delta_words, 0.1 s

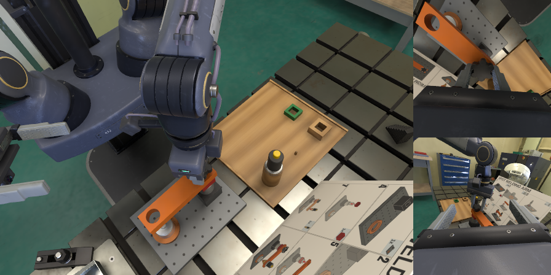R -264 340 190, 99 7 15, 16 -27 -95, 110. L -57 471 224, 1 100 0, 17 0 99, 41. Camera 625, -8 85 52, 100 10 0

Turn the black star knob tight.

R right 0 tipaway 0 L down 1 away 1 cw 28 tipleft 1 close 10
